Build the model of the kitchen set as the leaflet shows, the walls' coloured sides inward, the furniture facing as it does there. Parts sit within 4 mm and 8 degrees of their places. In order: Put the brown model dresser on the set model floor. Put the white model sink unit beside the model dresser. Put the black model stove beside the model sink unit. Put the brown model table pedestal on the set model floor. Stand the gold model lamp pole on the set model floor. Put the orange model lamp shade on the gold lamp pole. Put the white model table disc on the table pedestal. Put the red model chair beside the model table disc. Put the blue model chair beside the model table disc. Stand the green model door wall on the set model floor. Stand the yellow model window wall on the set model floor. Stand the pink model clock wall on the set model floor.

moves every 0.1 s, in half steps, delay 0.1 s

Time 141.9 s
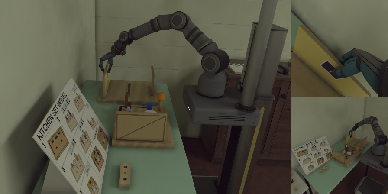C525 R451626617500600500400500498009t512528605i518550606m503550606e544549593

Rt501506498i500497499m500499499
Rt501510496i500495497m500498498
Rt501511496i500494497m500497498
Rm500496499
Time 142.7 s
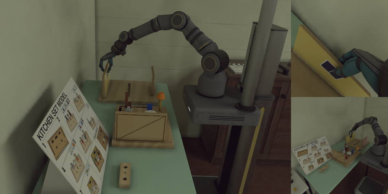C525 R451625617500600500400500498008t513530604i518550605m503550605e544549593

R508444474
R516448447
R524462413
R529478392502500500500
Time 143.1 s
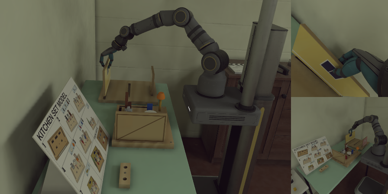C525 R453616609500600500400500498008t513530604i518550605m503550605e548541588

R534490380
R536494378
R536494378
R534494376502500500500
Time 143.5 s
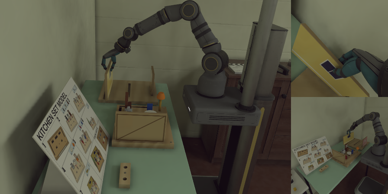C525 R459615587500600502400500498008t513530604i518550605m503550605e554532576

R534492378
R534494378
R534494378
R534494378500500500500
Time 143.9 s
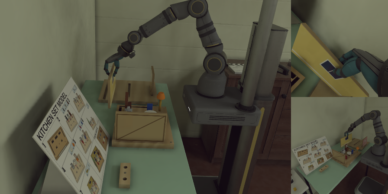C525 R465614566499600503400499498008t513530604i518550605m503550605e559527564

R534492378502500500500
R534492378
R534492376
R534494376502500500500
